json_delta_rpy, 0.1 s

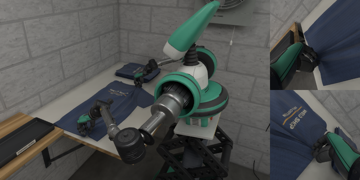R 491 -307 830, 1 -5 -100, 100 0 1, 0, tips 16 41 122, 20 56 126, 4 54 125, -12 49 122, -28 50 109. L 490 295 832, 1 5 -100, -100 1 -1, 1, tips 17 -41 123, 23 -58 125, 4 -56 125, -13 -51 122, -27 -53 109. Base. Camera -143 984 1563, 40 -79 -47, -89 -46 1

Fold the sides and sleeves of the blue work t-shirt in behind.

{"right": {"position": {"x": 2.0, "y": -0.2, "z": 10.3}, "rotation": {"roll": -0.1, "pitch": 0.2, "yaw": 0.0}, "thumb": {"thumb_x": -0.4, "thumb_y": 1.0, "thumb_z": -0.6}}, "left": {"position": {"x": 2.4, "y": 0.0, "z": 10.0}, "rotation": {"roll": 0.1, "pitch": 0.3, "yaw": 0.0}, "grip": 0.00, "thumb": {"thumb_x": -0.4, "thumb_y": -0.9, "thumb_z": -0.6}}}
